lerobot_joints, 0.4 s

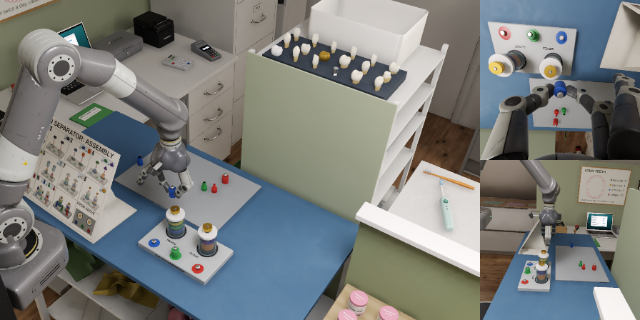R joints 22 23 0 115 -11 49 -119, 510 -178 177, 1 1 -100, 13 99 1, 17, tips 0 -21 175, 30 102 173, 0 19 177, -30 102 174. Torso joints 871. Base. Camera -502 -842 1274, 71 31 -63, 44 -90 4
{"j1.pos": 22.0, "j2.pos": 23.1, "j3.pos": -0.1, "j4.pos": 114.6, "j5.pos": -11.4, "j6.pos": 48.8, "j7.pos": -118.5, "grip.pos": 11, "thumb_x.pos": 0.0, "thumb_y.pos": -20.7, "thumb_z.pos": 174.9, "index_x.pos": 30.3, "index_y.pos": 101.9, "index_z.pos": 173.4, "middle_x.pos": 0.0, "middle_y.pos": 19.1, "middle_z.pos": 176.8, "ring_x.pos": -30.3, "ring_y.pos": 101.8, "ring_z.pos": 173.6, "t1.pos": 871.3, "forward.pos": 0.0, "left.pos": 0.0, "turn_left.pos": 0.0}

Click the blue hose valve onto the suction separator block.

{"j1.pos": 25.1, "j2.pos": 19.6, "j3.pos": -0.3, "j4.pos": 128.0, "j5.pos": -6.4, "j6.pos": 38.3, "j7.pos": -120.2, "grip.pos": 1, "thumb_x.pos": 0.0, "thumb_y.pos": 5.7, "thumb_z.pos": 162.3, "index_x.pos": 30.3, "index_y.pos": 97.7, "index_z.pos": 175.4, "middle_x.pos": 0.0, "middle_y.pos": -20.4, "middle_z.pos": 155.0, "ring_x.pos": -30.3, "ring_y.pos": 97.6, "ring_z.pos": 175.0, "t1.pos": 870.7, "forward.pos": 0.0, "left.pos": 0.0, "turn_left.pos": 0.0}
